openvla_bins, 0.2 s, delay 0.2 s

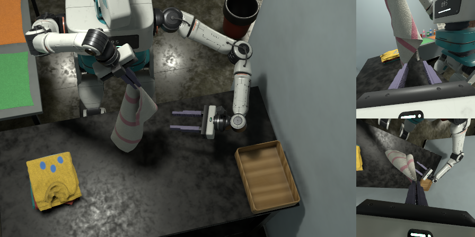R -139 -115 1527, 37 39 84, 86 -49 -15, 3. L -15 9 1869, -97 -4 23, 13 -89 43, 51. Base. Camera 1882, 7 -43 -90

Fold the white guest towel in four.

128 127 129 132 123 121 0 128 127 129 128 128 128 103 128 128 128
